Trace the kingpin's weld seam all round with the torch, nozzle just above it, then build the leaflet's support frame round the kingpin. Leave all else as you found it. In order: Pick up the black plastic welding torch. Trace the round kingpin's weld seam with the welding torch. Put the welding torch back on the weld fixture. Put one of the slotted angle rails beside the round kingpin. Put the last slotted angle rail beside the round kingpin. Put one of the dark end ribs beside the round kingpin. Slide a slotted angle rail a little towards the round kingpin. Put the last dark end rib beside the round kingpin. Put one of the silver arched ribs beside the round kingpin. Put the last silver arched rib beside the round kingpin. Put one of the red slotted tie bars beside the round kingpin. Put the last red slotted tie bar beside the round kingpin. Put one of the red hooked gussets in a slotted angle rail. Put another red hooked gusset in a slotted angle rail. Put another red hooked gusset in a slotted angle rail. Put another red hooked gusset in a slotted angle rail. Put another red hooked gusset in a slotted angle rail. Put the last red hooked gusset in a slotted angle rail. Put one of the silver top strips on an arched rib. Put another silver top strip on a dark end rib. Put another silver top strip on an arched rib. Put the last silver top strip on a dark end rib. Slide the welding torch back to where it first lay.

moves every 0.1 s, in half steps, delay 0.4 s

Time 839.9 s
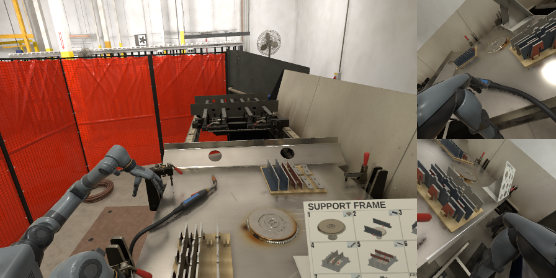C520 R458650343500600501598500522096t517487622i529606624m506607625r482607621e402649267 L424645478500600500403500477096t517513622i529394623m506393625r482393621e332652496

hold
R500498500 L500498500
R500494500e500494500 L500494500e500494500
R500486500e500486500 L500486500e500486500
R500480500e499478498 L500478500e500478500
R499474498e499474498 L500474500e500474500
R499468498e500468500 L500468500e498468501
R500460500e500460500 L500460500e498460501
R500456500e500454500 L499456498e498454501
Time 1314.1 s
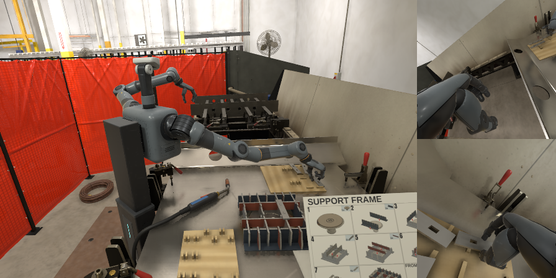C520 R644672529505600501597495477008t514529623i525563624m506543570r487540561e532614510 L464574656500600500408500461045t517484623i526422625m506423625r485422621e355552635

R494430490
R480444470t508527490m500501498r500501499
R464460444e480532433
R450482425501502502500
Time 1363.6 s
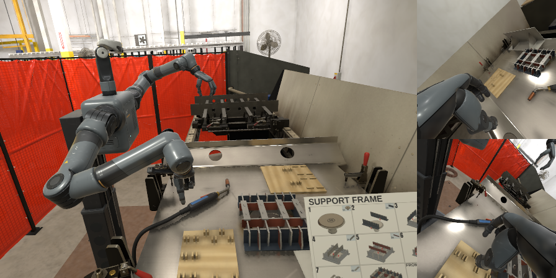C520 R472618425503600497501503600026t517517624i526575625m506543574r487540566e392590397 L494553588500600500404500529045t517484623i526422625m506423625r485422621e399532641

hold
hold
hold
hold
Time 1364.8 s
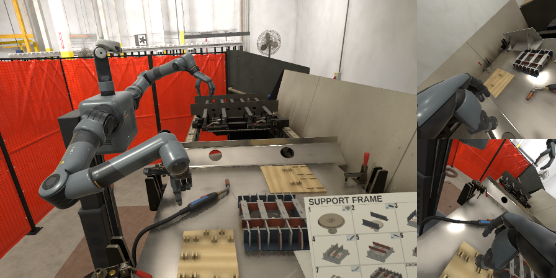C520 R470619425502600497501503600026t517517624i526576625m506544575r487540566e388590396 L494554587500600500405500530045t517484623i526422625m506423625r485422621e396532641

Rm500535505
Rm500516500
hold
Rt500503501i500502500m500501500
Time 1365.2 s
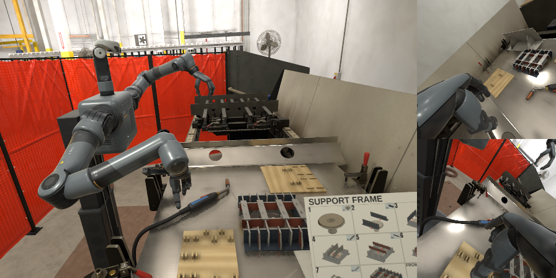C520 R470619425502600497501503600082t517493623i529602625m506582623r487540566e388590396 L493554587500600500405500530045t517484623i526422625m506423625r485422621e396532641

R501502510500498500500t500513502i500496500m500493500
R504508523500492500500t500518502i499490500m500489500
R508514540500488500500i499488500m500489500
R509520558500484500500t500504500i499491500m500489500
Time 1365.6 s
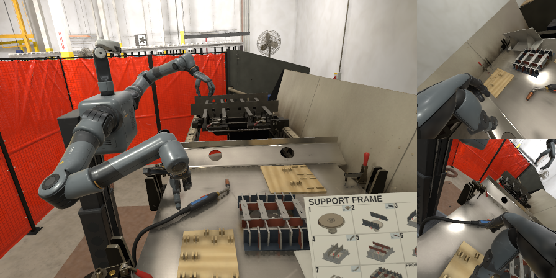C520 R470619425502600497501503600096t516487622i529602625m506606625r487540566e388590396 L493554587500600500405500530045t517484623i526422625m506423625r485422621e396532641

R512524573500478500500t500502500i500496500m500495500
R514528585500474500500i500498500m500495500
R515530589498474501500t501505500i500501500m500501500
R515530592500472500500t501512500i500497500m500497500r500500498
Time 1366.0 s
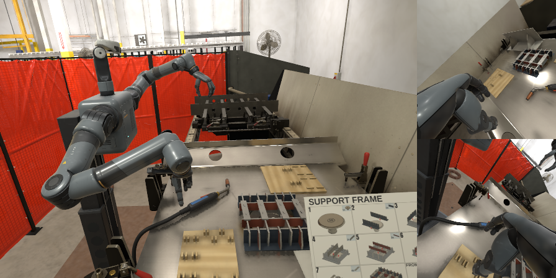C520 R471621431502600497495503600072t517504624i528591625m506595625r487540566e390590397 L493554587500600500405500530045t517484623i526422625m506423625r485422621e396532641

R515530592501472502500t500501500i500499500m500498500r500500501
R513532593501472502500t500506500i500495500m500493499r500500499
R513530593500472500500t500494500i500501500m500499500r500500501
R513530593502472499500m500501500
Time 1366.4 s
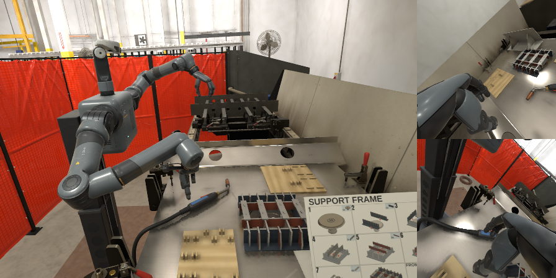C520 R474627449501600497476504597066t517506624i527589625m506590625r487540566e400592398 L493554587500600500405500530045t517484623i526422625m506423625r485422621e396532641

R514530591502472499500r500500501
R514532588500472500500
R511538575500476500500
R506550557500484500500
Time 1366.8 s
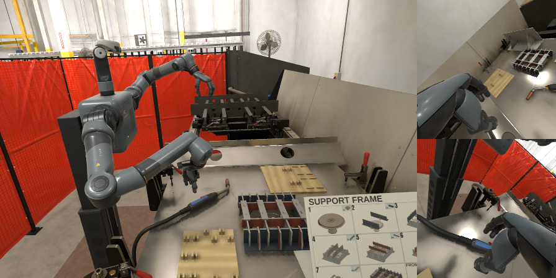C520 R476635469500600497456503590060t517509624i527586625m506586625r487540566e415597404 L493554587500600500405500530045t517484623i526422625m506423625r485422621e396532641

R502558537502492499500
R501562517502496499500
R500558506
R500544500
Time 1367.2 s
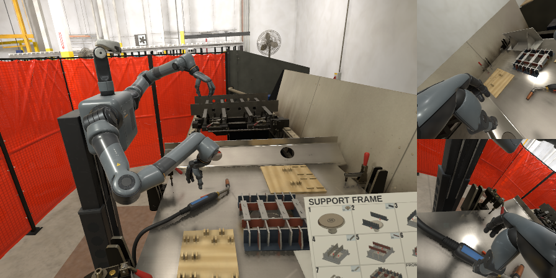C520 R479643486500600497440502580066t517506624i527588625m506588625r487540567e428602415 L493554587500600500405500530045t517484623i526422625m506423625r485422621e396532641

R500526500
R500510500
hold
hold
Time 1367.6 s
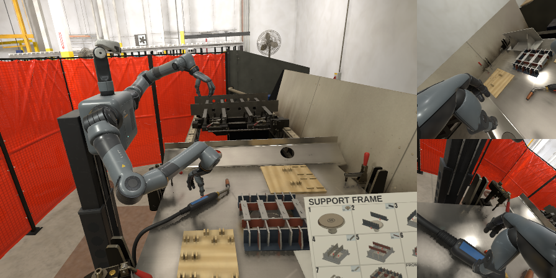C520 R479656489500600498438502579066t517506624i527588625m506588625r487540567e430606420 L493554587500600500405500530045t517484623i526422625m506423625r485422621e396532641

hold
hold
hold
hold
hold
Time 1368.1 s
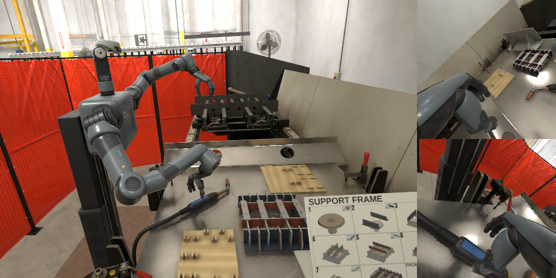C520 R479658489501600498438502579066t517506624i527588625m506588625r487540567e429607421 L493554587500600500405500530045t517484623i526422625m506423625r485422621e396532641

R497514497
R496528493
R496540493
R500542494
R500540497500498500500
R500536500
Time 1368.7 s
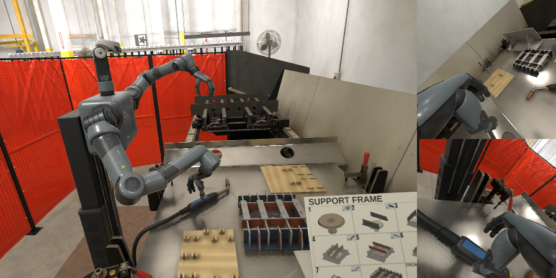C520 R479660489500600498438502579066t517506624i527588625m506588625r487540567e429607420 L493554587500600500405500530045t517484623i526422625m506423625r485422621e396532641

R500532500
R500526500
R500516500
hold
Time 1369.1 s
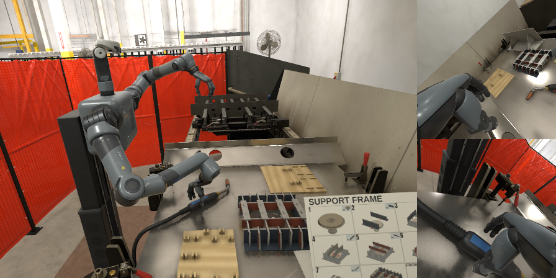C520 R479668488500600498438502578066t517506624i527588625m506588625r487540567e428608422 L493554587500600500405500530045t517484623i526422625m506423625r485422621e396532641

hold
hold
Rt500503500i500497500m500495500
hold
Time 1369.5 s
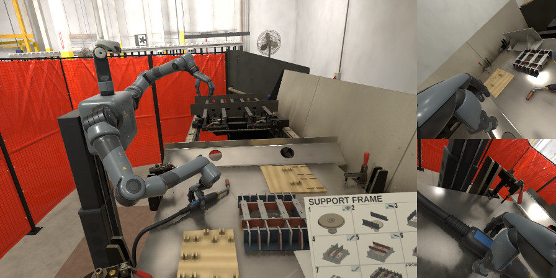C520 R479673488500600498438502578066t517506624i527588625m506588625r487540567e427610423 L493554587500600500405500530045t517484623i526422625m506423625r485422621e396532641

Ri500496500m500495500
Rt500503500i500496500m500495500
Ri500496500m500495500
Rt500503500i500496500m500495500
Rt499503500i500495500m500495500
Rt499504500i500495500m500495500
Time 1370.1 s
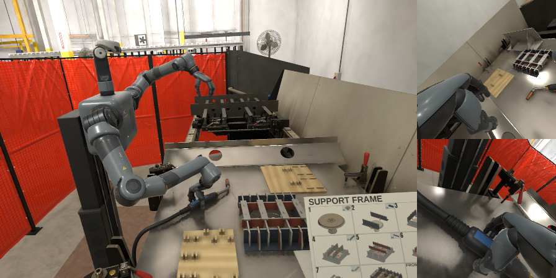C520 R479673488500600498438502578059t517508624i527585625m506583625r487540567e427610423 L493554587500600500405500530045t517484623i526422625m506423625r485422621e396532641

Ri500495500m500495500
Rt500504500i499494500m500495500
Rt500504500i499494500m500495500
Rt500505500i499494500m500495500
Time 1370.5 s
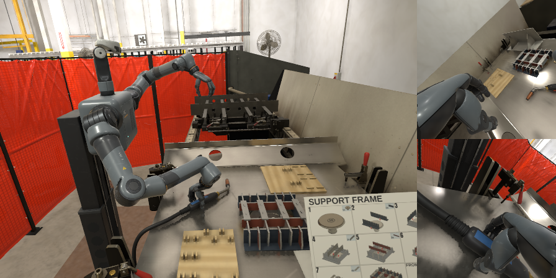C520 R479673488500600498438502578051t517511624i527580625m506577625r487540567e427610423 L493554587500600500405500530045t517484623i526422625m506423625r485422621e396532641

Rt500505500i499494500m500495500
Rt500501500i499494500m500500499
Rt501506499i500496499m500497499
Rt502518496i499492497m500492497r500500498
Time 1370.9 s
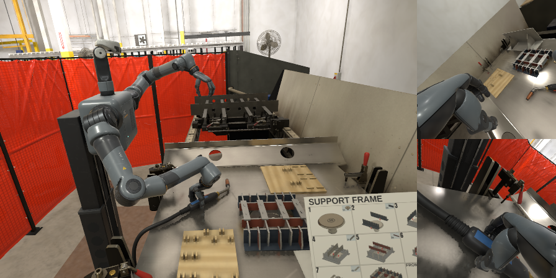C520 R479673488500600498438502578040t517515624i526573625m506571625r487540567e427610423 L493554587500600500405500530045t517484623i526422625m506423625r485422621e396532641

Rt503529492i499487495m500486495r500500497
Rt503531491i499485495m500485494
Rt503531491i499484495m500484494r500500497
Rr500500497
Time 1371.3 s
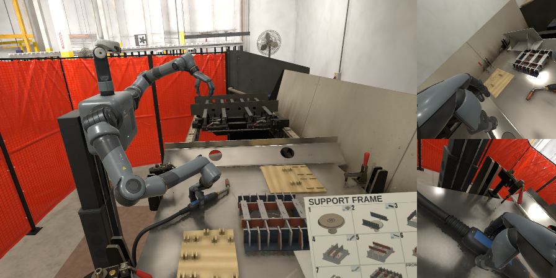C520 R479673488500600498438502578036t516517624i525569625m506570625r487540567e427610423 L493554587500600500405500530045t517484623i526422625m506423625r485422621e396532641

hold
Ri499484496r500500497
hold
R497500500
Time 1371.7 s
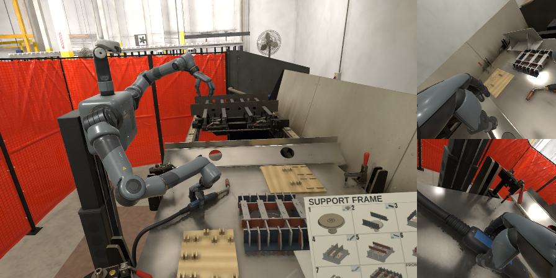C520 R479673488500600498438502578033t517519623i526569624m506569624r487540563e427610423 L493554587500600500405500530045t517484623i526422625m506423625r485422621e396532641

R490500503500496500500r500501497
R481500508500492500500
R472498510500488500500
R469498510500488500500
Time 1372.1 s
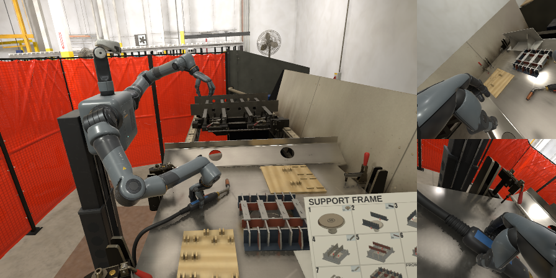C520 R479673488500600498438502578033t517519624i525569625m506569624r487540560e427610423 L493554587500600500405500530045t517484623i526422625m506423625r485422621e396532641

R468498511500486500500r500502499
R471498512500486500500
R475498511500488500500
R479498510500490500500
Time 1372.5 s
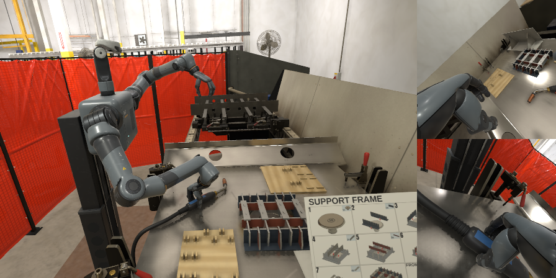C520 R476673489501600498434502575033t517519624i525569625m506569624r487541557e427610423 L493554587500600500405500530045t517484623i526422625m506423625r485422621e396532641

R487498506
R494498502
hold
hold
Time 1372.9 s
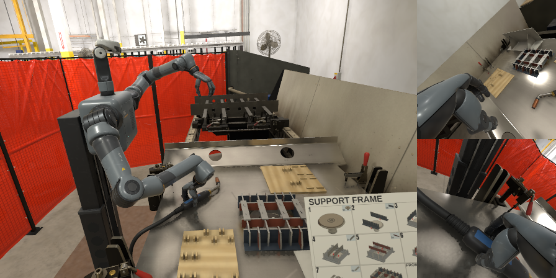C520 R470673491501600498427502569033t517519624i525569625m506568624r486543556e426610422 L493554587500600500405500530045t517484623i526422625m506423625r485422621e396532641

hold
hold
Rt501522495i499488497m500489497
Rt500506499i500497499m500497499
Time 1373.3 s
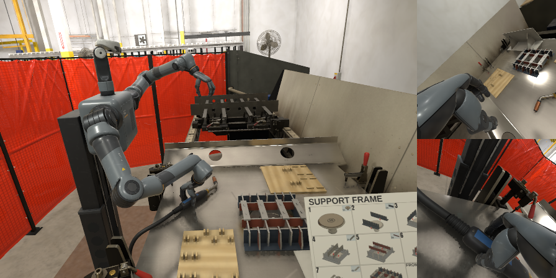C520 R468673492501600498426502567033t517519624i525569625m506568624r486543556e425610422 L493554587500600500405500530045t517484623i526422625m506423625r485422621e396532641

Rt500499500i500501500m500501500
Rt500499500i500501500
Rt500499500i500502500m500502500
Rt500498500i500502500m500502500
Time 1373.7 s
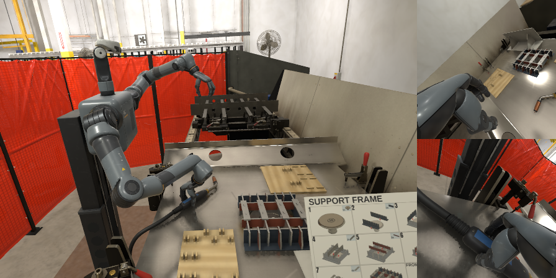C520 R468673492501600498426502567033t517519624i526569625m506569625r486543556e425610422 L493554587500600500405500530045t517484623i526422625m506423625r485422621e396532641

Rt500495500i501507500m500507500r500499502
Rt500491500i501511500m500512500r500499505
Rt500488500i501515500m500515500r500499505
Rt500493500r500499505
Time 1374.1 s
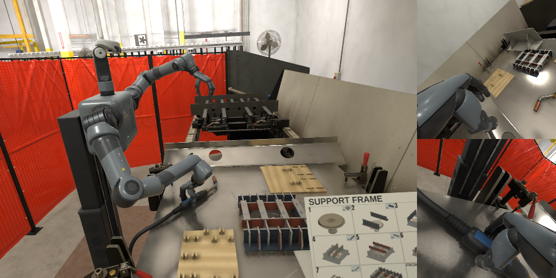C520 R468673492501600498426502567038t517517624i526571625m506571625r486543556e425610422 L493554587500600500405500530045t517484623i526422625m506423625r485422621e396532641

Rr500499505
Rr500499504
Rr500499504
Rr500499502
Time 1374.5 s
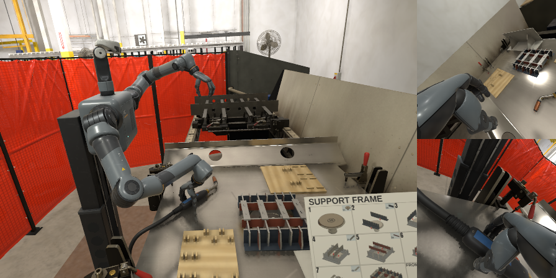C520 R468673492501600498426502567057t517509624i527582625m506582625r487542560e425610422 L493554587500600500405500530045t517484623i526422625m506423625r485422621e396532641

hold
hold
R500496500
R500482500
